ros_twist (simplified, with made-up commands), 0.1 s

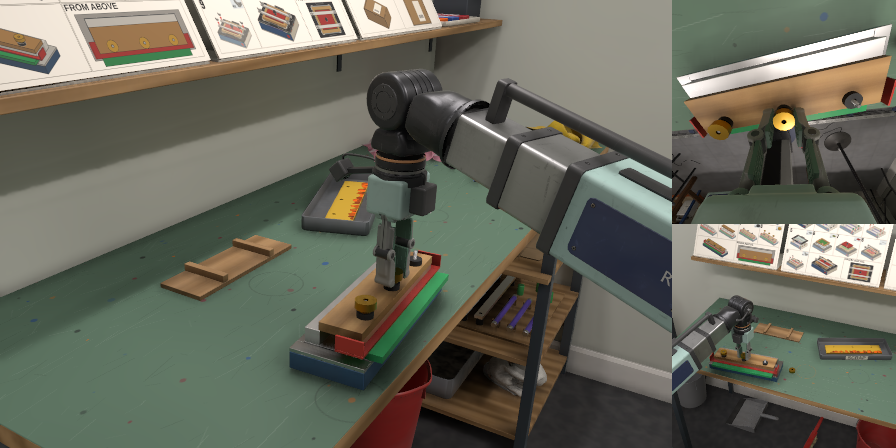R 575 -175 93, 0 0 -100, -9 -100 0, 25. Base. Camera 235 565 469, 47 -81 -36, -86 -51 3

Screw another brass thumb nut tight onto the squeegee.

twist: {linear: {x: 0.000, y: 0.000, z: 0.000}, angular: {x: 0.00, y: 0.00, z: 2.09}}
gripper: {position: 0.037}
cmd_vel: {linear: {x: 0.000, y: 0.000}, angular: {z: 0.00}}
